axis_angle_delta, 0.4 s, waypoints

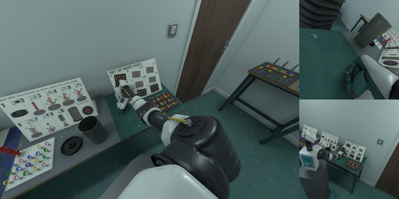R 510 -291 -4, 0 0 -100, -16 99 0, 0, tips 18 34 107, 19 55 107, 7 44 69, -10 40 62, -21 40 56. Base. Head -48 47. Camera 49 -64 664, 45 -51 -74, -75 -66 1

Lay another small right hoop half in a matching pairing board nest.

position: 0.3 -0.6 0.0; rotation: 0.01 0.09 1.00 4.2; gripper: 0.0; thumb: 0.0 0.1 -0.2; index: 0.0 -0.2 -0.1; middle: 0.0 0.0 0.1; ring: 0.0 0.0 0.0; little: 0.0 0.0 0.0
base: 0.0 0.0 0.0
